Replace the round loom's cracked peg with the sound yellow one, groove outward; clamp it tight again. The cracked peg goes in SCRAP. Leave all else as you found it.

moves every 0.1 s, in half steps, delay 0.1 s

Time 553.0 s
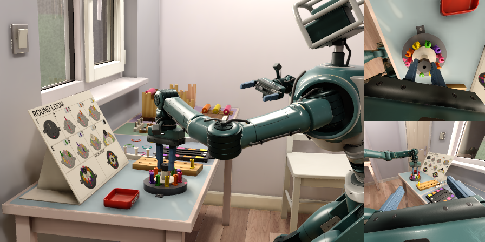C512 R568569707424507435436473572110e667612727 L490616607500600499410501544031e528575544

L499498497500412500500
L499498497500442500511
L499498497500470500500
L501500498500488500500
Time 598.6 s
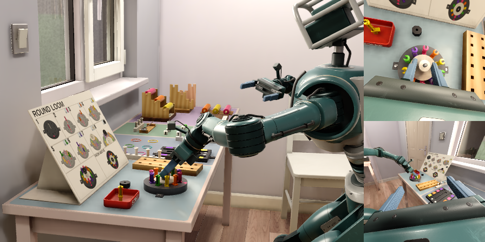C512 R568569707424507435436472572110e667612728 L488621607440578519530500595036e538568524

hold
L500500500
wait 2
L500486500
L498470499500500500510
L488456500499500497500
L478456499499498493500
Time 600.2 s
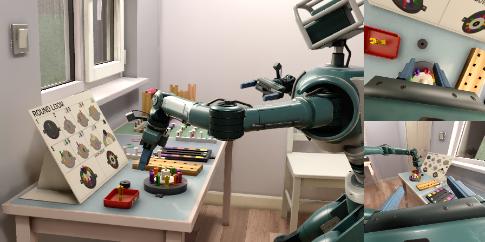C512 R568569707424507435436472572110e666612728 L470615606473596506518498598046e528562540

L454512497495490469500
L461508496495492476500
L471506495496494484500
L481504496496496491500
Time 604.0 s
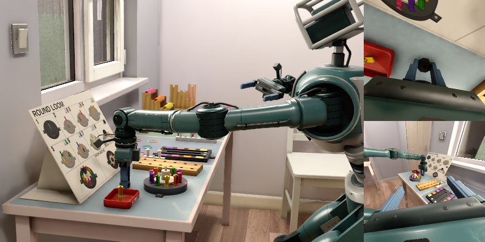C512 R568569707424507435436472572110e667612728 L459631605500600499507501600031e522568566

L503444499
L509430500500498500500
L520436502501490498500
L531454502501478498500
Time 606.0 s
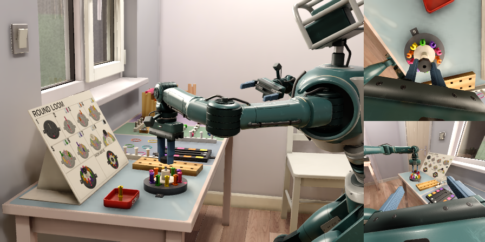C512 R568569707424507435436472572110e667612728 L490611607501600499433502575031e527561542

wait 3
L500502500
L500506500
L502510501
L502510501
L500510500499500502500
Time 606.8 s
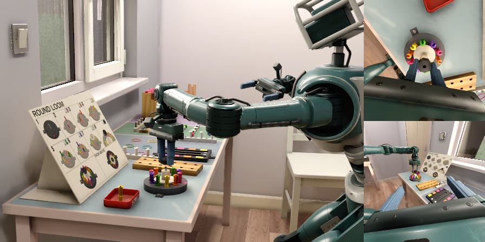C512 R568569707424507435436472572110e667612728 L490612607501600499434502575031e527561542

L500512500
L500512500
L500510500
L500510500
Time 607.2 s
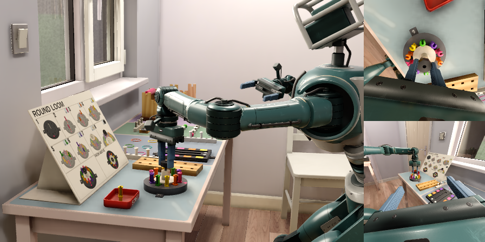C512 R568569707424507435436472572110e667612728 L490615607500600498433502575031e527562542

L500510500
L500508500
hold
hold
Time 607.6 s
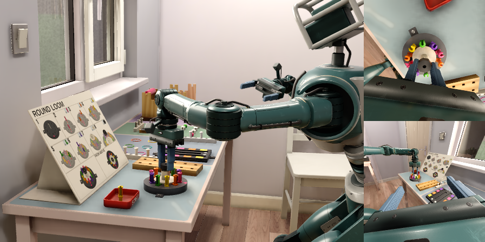C512 R569569707424507435436472572110e667612728 L490616607500600499433501575031e527563542

L500504500500542500500
L500504500501586498500e499496502
L500504500498608499500
L500504500498612499500
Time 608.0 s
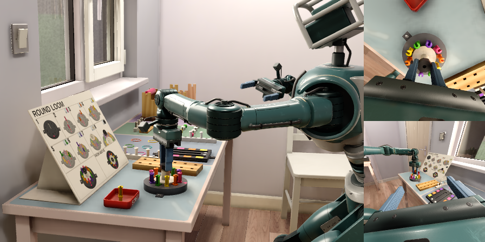C512 R569569707424507435436472572110e667612728 L490616607500600499467501594031e527563542

L500504500498614499500
L500504500498612499500
L500504500498612499500
L502504501498614499500
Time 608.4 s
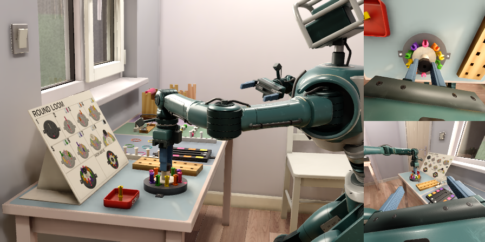C512 R569569707424507435436472572110e667612727 L490616607500600499547501588031e527562542

L501504503498612499500
L501502503498614499500e497494505
L501502503498616499500
L501502503497616501500
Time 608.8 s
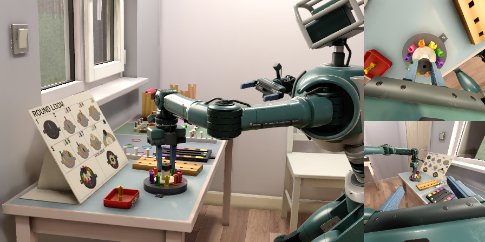C512 R568570707424507435436472572110e667612727 L490616606500600499596500526031e527562541

L501502503497612501500
L501502503497614501500
L502502504497614501500
L503502502497614501500
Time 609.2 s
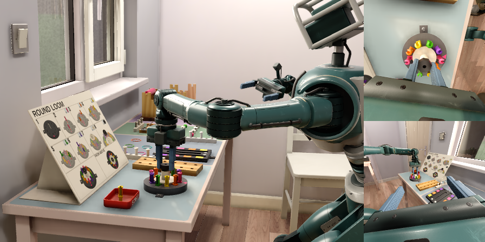C512 R568569707424507435436472572110e667612728 L490616606501600499585499447031e527562542

L503502502499612502500e498494503
L503502502499612502500
L503502502499614502500
L503502502499612502500
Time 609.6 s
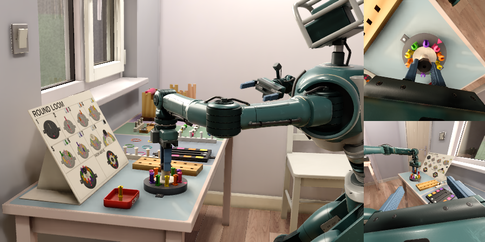C512 R568569707424507435436472572110e667612727 L489616607501600499520499402031e527561542

L503502502499614502500
L503502502499610502500
L504502500499586502500
L504502500499558502511
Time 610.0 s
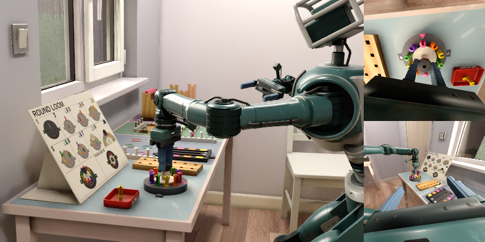C512 R568569707424507435436473572110e667612727 L490616607501600499444499417031e527561542

L503502499500528500500
hold
L500500500501502503500
L500500500499494502500
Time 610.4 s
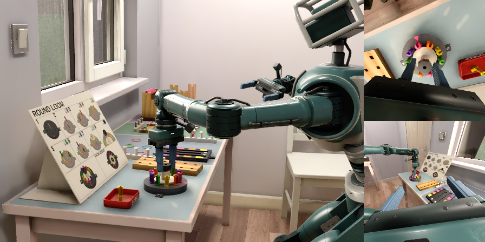C512 R568569707424507435436472572110e667612727 L490617607501600498430500429042e527562542

L500500500500464500500
L499500502500428500500
Re499500502 L500500500500404500500e500494500
L500500500500392500500
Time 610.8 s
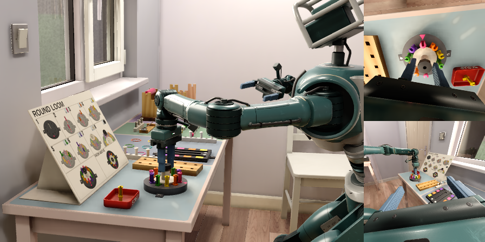C512 R568569707424507435436472572110e667612727 L490617607501600498459499409042e527562542

L498498499501386503500
L500498500499388502500
L500500500500386500500
L499500502502388501500
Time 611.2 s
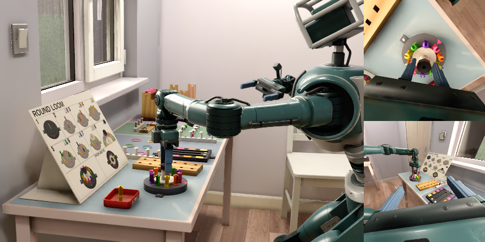C512 R568569707424507435436472572110e667612727 L490617607500600498538498408042e527561542

L498500499502386501500
L500500500500388500500
L500500500500386500500e499498502
L500500500500388500500
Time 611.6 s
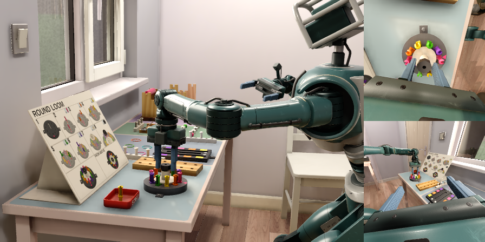C512 R568569707424507435436472572110e667612727 L490617607501600498594499466042e527562542

L501500498500386500500
L500500500500386500500
L500500500499386502500
L500500500499388502500e499496502
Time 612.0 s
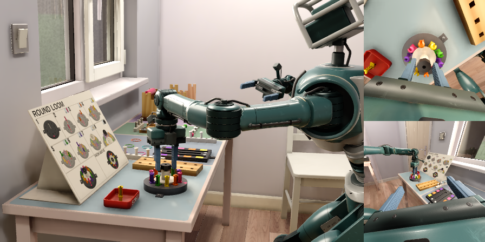C512 R568569707424507435436472572110e667612727 L490616607501600498589500546042e527562542

L500500500500386500500
L500498500502386501500
L500500500500388500500
L498500499500388500500
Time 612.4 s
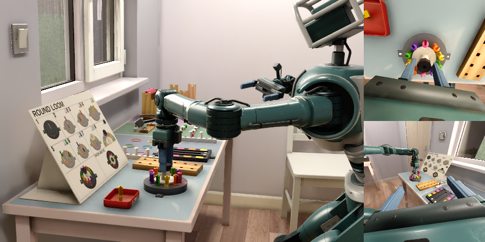C512 R568569707424507435436472572110e667612727 L490616607500600499525501597042e527562542

L500500500500388500500
L500500500499386502500e499498502
L500500500499386502500
L500500500500386500500
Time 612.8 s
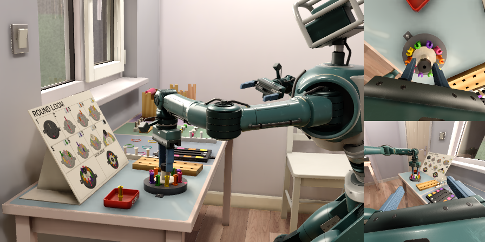C512 R568569707424507435436472572110e667612727 L490616607500600498446502584042e527563542

L500500500502388501500
L500500500500390500500e499498502
L500500500500408500500
L500500500500430500500
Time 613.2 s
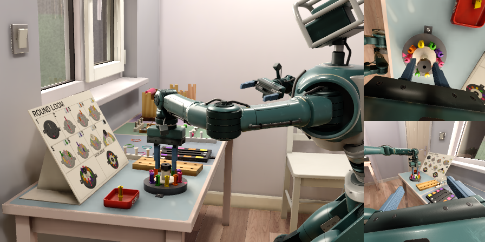C512 R568569707424507435436472572110e667612727 L490616607501600498402501520042e527563542

L500500500500462500500
L500500500500486500500
hold
L500500500500500500481
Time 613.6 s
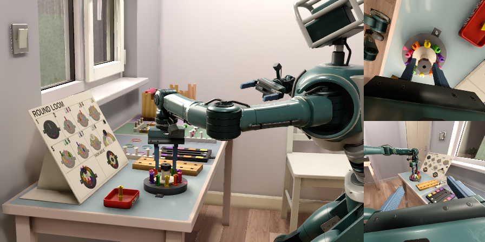C512 R568569707424507435436472572110e667612727 L490616607500600498400500496042e527563542

hold
hold
hold
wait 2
L500500500500544500500
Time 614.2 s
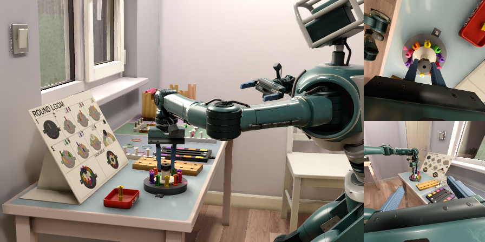C512 R569569707424507435436472572110e667612727 L490616607501600498400500495031e527563542

L500500500500588500500
L500500500500610500500
L500500500500612500500
L500500500500612500500
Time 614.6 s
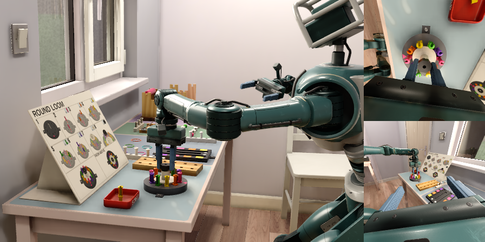C512 R568569707424507435436472572110e667612727 L490616607500600498411501545031e527563542

L500500500500614500500
L500500500498614499500e500494500
Re497504505 L500500500498614499500
L500500500498612499500e498496503
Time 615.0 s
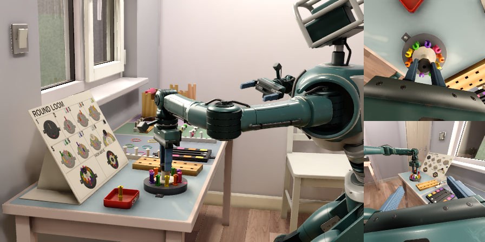C512 R568569707424507435436472572110e667612727 L490616607500600499473501596031e527563542

L500500500498612499500
L500500500498614499500
L500500500498614499500
L500500500498614499500
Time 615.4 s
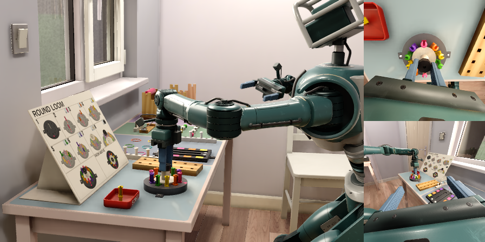C512 R569569707424507435436472572110e667612727 L490616607500600499552501585031e527562542

L500500500498612499500
L500500500498612499500
Re499500502 L500500500497614501500e499492502
L500500500497614501500
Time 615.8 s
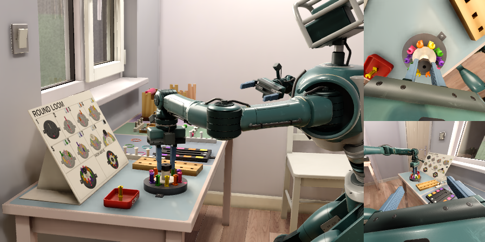C512 R568569707424507435436472572110e667612727 L490617607501600499598500518031e527562542

L500500500497614501500
L500500500497614501500
L500500500497612501500
L500500500497612501500
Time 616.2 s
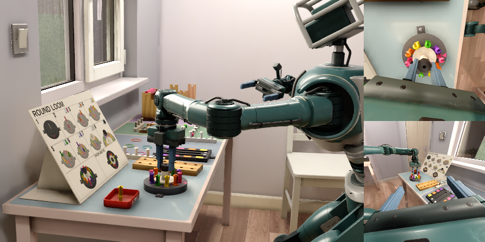C512 R568569707424507435436472572110e667612727 L490617607501600499580499439031e527562542

L500500500497612501500
L500500500499614502500
L500500500499614502500
L500500500499614502500
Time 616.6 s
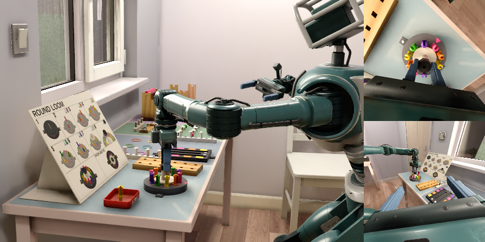C512 R568569707424507435436472572110e667612727 L490617607501600499510499400031e527562542

Re499500502 L500500500499608502500e500492500
L500500500499584502500
L500500500499556502511
L500500500499530502500
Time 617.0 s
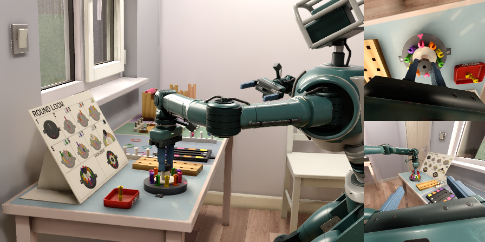C512 R568569707424507435436473572110e667612727 L490617607501600499440500420031e527561542

hold
hold
L500500500500492500500
L500500500500462500500
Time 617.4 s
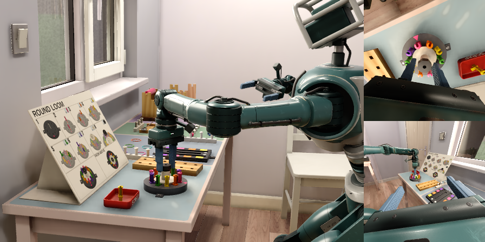C512 R568569707424507435436472572110e667612728 L490617607500600498430499429042e527561542

L498500499500428500500
L498500499500404500500
L500500500502392501500
L500500500502386501500
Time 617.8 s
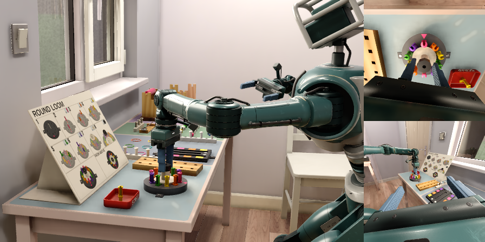C512 R568569707424507435436472572110e667612728 L490617606501600498468498405042e527561542

L500500500500386500500
Re499500502 L500500500500386500500e499494502
L500500500500386500500
L500500500500386500500
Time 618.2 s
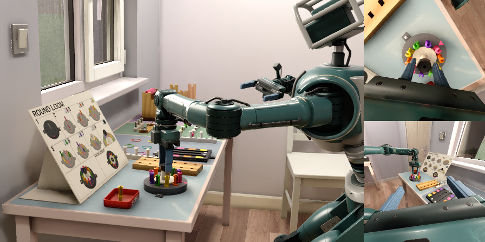C512 R568569707424507435436472572110e667612728 L490617607501600498548498412042e527562542

L500500500500388500500
L500500500499388502500
L500500500499386502500
L500500500500386500500
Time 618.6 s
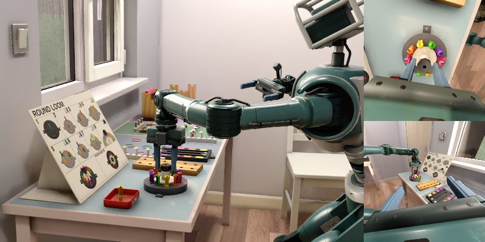C512 R568569707424507435436472572110e667612728 L490617607500600498597499477042e527562542

L500500500502386501500
L500500500500386500500e500498500
L500500500500386500500
L500500500500388500500
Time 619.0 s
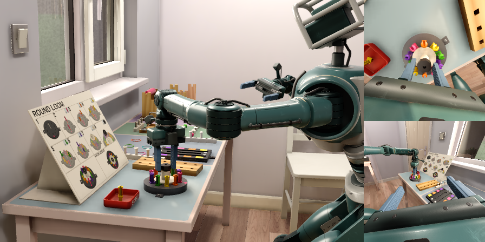C512 R568569707424507435436472572110e667612728 L490617607501600498582500557042e527562542

L501502498499386502500
L500500500499388502500
L500500500500388500500
L500500500500388500500e499498502
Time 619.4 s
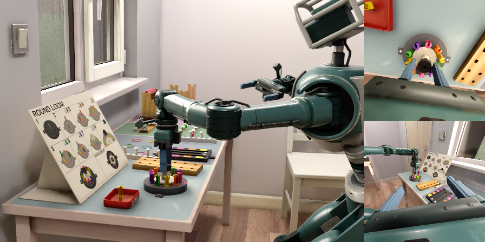C512 R568569707424507435436472572110e667612727 L490617606500600498514502599042e527563542

L500500500500388500500
L499498502501386503500
L500500500500384500500
L500500500500386500500
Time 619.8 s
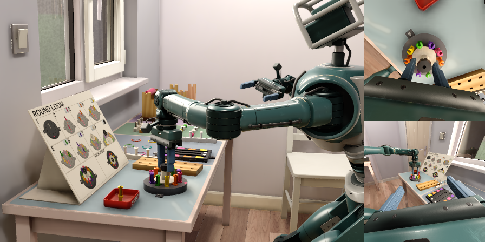C512 R568569707424507435436472572110e667612727 L490617607500600498437501577042e527563542

L500500500500392500500e499498502
L500500500500406500500
L500500500500430500500
L500500500500462500500
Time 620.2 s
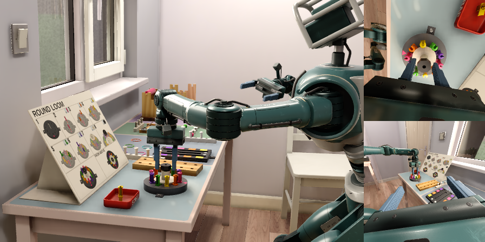C512 R568569707424507435436472572110e667612727 L490617607501600498401501510042e527563542

hold
L500500500500498500500
L500500500500500500481
hold
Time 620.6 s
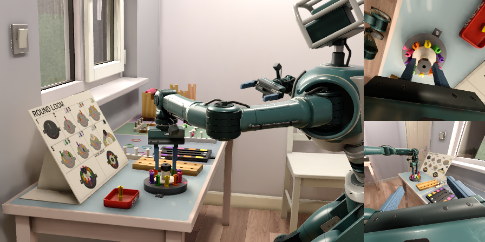C512 R568569707424507435436472572110e667612727 L490617607501600498400501493042e527563542

hold
hold
hold
hold
L500500500500544500500
